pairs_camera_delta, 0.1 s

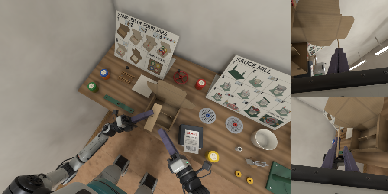R 77 161 603, -41 -68 61, 45 43 78, 26. L 29 79 665, 88 -40 -26, -41 -34 -85, 2. Base. Camera 1624, -6 -33 -94

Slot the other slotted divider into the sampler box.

R: position x=+0 y=+0 z=+0 | L: position x=+11 y=+8 z=-2 rotation rx=-6.3 ry=+1.3 rz=-3.2 grip=-2 | base forward=+0 left=+0 turn_left=+0.0
